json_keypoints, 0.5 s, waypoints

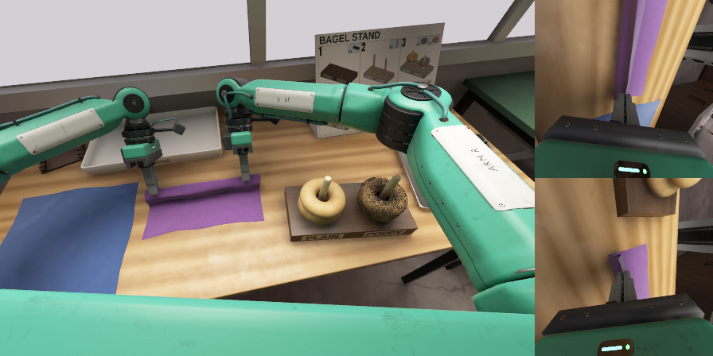R 503 79 50, -56 -11 -82, -81 -17 57, 2. L 449 308 52, -56 -12 -82, -81 -17 57, 2. Base. Camera 130 5 538, 60 2 -80, 4 -100 0
{"right": {"points": [569.7, 91.6, 148.9, 511.8, 80.4, 43.8, 494.1, 76.8, 56.2]}, "left": {"points": [515.7, 322.3, 150.3, 440.0, 306.6, 57.9, 457.6, 310.3, 45.4]}, "base": [0.0, 0.0, 0.000]}

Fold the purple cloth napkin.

{"right": {"points": [609.8, 99.3, 121.2, 558.0, 89.4, 11.6, 526.0, 82.8, 34.5]}, "left": {"points": [555.1, 330.3, 122.5, 471.1, 312.8, 36.3, 502.9, 319.4, 13.2]}, "base": [-0.1, -0.1, 0.000]}
